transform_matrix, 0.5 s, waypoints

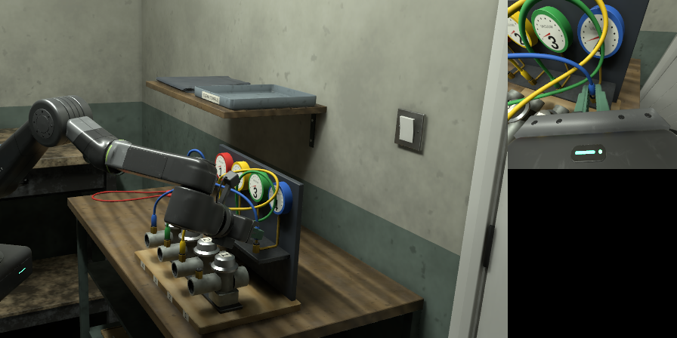R 818 -136 174, 47 76 -44, 85 -52 0, 11. Base. Camera 954 -1321 648, -12 96 -27, 99 13 5
matrix: 0.229 0.854 0.466 0.818 0.381 -0.520 0.765 -0.136 0.896 0.003 -0.445 0.174; gripper: 0.011
base: 0.000 0.000 0.000

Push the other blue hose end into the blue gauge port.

matrix: 0.226 0.855 0.467 0.817 0.370 -0.519 0.771 -0.136 0.901 -0.001 -0.433 0.158; gripper: 0.000
